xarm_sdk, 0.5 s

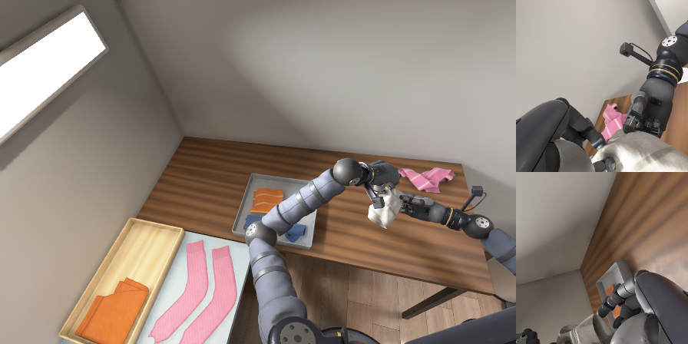R 567 -41 217, -6 92 39, 67 33 -67, 21, tips 15 22 124, 15 72 126, 6 43 74, -10 40 66, -22 39 59. L 555 8 261, 14 -22 -97, -52 81 -26, 0, tips 16 -40 123, 16 -56 125, 7 -45 63, -10 -43 56, -22 -42 51. Base. Camera 54 213 972, 58 24 -78, 21 -97 -14
right.set_servo_cartesian([567.2, -40.5, 216.9, -59.4, -39.2, -16.9])
right.set_gripper_position(182)
right.move_thumb(14.9, 21.8, 124.3)
right.move_index(15.5, 71.6, 125.6)
right.move_middle(5.8, 43.2, 74.2)
right.move_ring(-10.0, 40.3, 66.3)
right.move_little(-21.7, 38.8, 59.3)
left.set_servo_cartesian([555.1, 8.3, 261.0, -165.0, -0.2, -147.3])
left.set_gripper_position(0)
left.move_thumb(16.3, -39.5, 122.6)
left.move_index(16.4, -56.3, 124.5)
left.move_middle(6.8, -44.7, 62.7)
left.move_ring(-9.9, -42.8, 55.6)
left.move_little(-21.7, -41.6, 51.0)
base.move(0.0, 0.0, 0.0)

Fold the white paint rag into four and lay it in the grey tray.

right.set_servo_cartesian([566.6, -38.4, 219.1, -59.4, -39.2, -16.9])
right.set_gripper_position(108)
right.move_thumb(14.8, 26.8, 123.8)
right.move_index(15.0, 66.1, 125.1)
right.move_middle(6.2, 43.2, 73.6)
right.move_ring(-10.1, 40.4, 65.8)
right.move_little(-21.2, 39.0, 59.1)
left.set_servo_cartesian([555.1, 8.2, 261.1, -165.0, -0.2, -147.3])
left.move_thumb(18.3, -64.8, 110.5)
left.move_index(21.3, -29.9, 111.0)
left.move_middle(6.7, -44.5, 63.4)
left.move_ring(-10.2, -42.5, 55.8)
left.move_little(-21.3, -41.6, 51.0)
